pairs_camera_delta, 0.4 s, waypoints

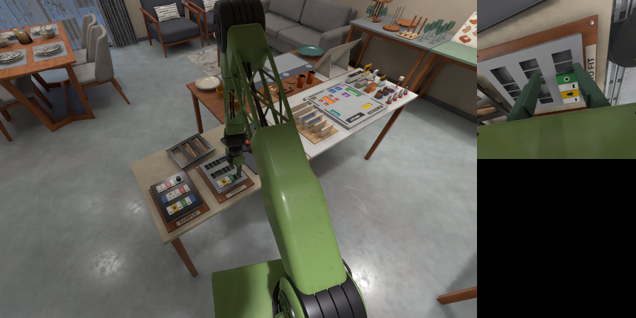R -17 58 1157, 0 65 76, 56 63 -54, 60. Head -11 49. Camera 987, 0 -66 -75

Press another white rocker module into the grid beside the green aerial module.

position x=+75 y=-94 z=+77 rotation rx=-0.2 ry=-1.2 rz=-2.0 | head pan=-0.1 tilt=+0.0
